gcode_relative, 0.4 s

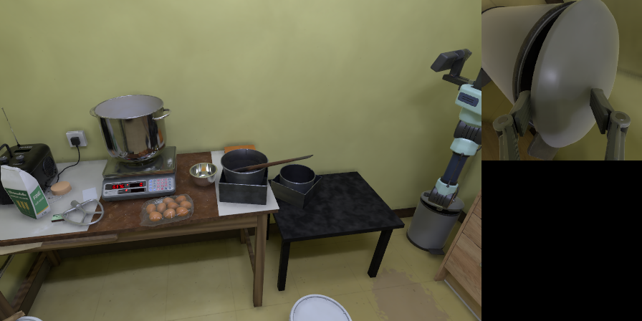R 242 -295 402, 48 -49 -73, 59 -44 68, 68. Base. Camera -1027 1230 1634, 84 -14 -52, -16 -99 0

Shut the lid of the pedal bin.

G91 G1 X-27.0 Y26.8 Z-7.4 A0.3 B-0.3 C-0.5 S67.9
